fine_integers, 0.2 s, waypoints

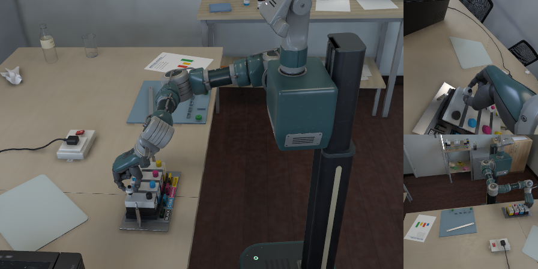R 547 119 871, 1 0 -100, 99 -13 1, 11, tips 16 28 124, 15 62 126, 6 45 63, -10 42 56, -22 42 51. Base. Camera 311 1151 1768, 1 -82 -57, -100 3 -5
54745,11867,87066,23603,20618,110,1070,1551,2770,12415,1523,6222,12572,612,4458,6301,-1038,4240,5602,-2197,4167,5075,0,0,0

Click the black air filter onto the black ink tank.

54791,11718,86637,23376,20583,-49,0,1614,4191,12011,1759,4753,12087,607,4464,6300,-981,4145,5741,-2138,4122,5101,-1,0,3
